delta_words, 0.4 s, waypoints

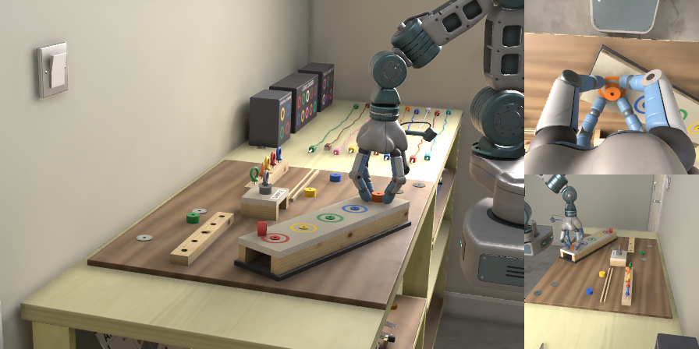R 258 527 1700, -1 100 0, -86 -1 -51, 39, tips 0 -29 157, 30 0 157, 0 29 157, -28 0 158. Base. Camera 614, 1 28 96, 100 -3 0

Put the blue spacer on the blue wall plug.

R right 1 up 5 open 4t500499501i500500501m500502500r497500500 B500500500
